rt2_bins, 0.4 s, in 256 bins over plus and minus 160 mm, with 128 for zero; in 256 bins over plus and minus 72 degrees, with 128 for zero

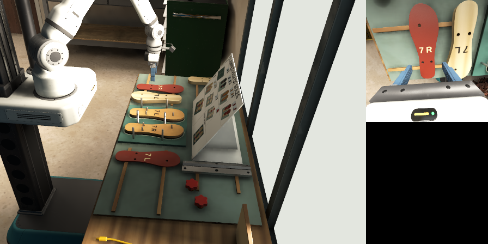R 407 339 92, -1 -1 -100, 2 -100 1, 79. Base. Camera 578 -1077 811, -1 82 -57, 100 5 6

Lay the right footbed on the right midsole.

0 129 128 120 128 128 128 72 128 128 128
